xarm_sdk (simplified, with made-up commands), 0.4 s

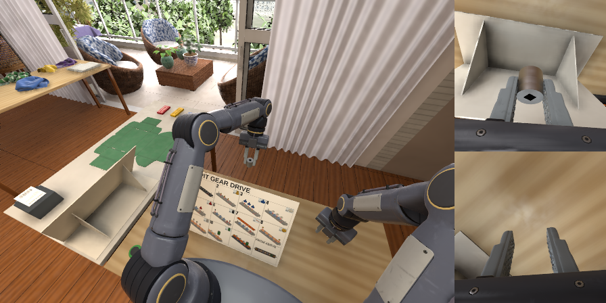R 402 -239 900, 0 0 -100, -57 -82 0, 37. L 532 105 1056, -41 -2 -91, 6 -100 0, 27. Base. Camera 50 28 1596, 66 25 -71, 35 -94 0
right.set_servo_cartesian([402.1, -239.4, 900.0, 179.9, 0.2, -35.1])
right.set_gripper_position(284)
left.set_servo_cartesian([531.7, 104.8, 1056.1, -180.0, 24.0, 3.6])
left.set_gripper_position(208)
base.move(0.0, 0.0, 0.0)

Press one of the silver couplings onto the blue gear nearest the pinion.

left.set_servo_cartesian([470.6, 98.8, 1098.1, -179.9, 24.2, 3.6])
left.set_gripper_position(0)
